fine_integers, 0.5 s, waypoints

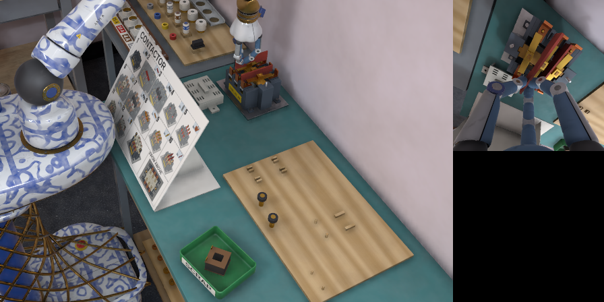R 649 33 994, 1 4 -100, 4 -100 -4, 1, tips 0 -11 147, 6 4 145, -6 4 146. Base. Camera -57 -1099 2006, 35 59 -73, 88 -47 4
64865,3299,99381,-30977,-590,-190,66,0,-1053,14708,588,405,14546,-626,381,14608,0,0,0

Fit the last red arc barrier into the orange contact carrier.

64944,3451,97595,-30941,-585,-250,0,0,408,13880,-505,-776,13727,267,-940,13728,2,0,-1
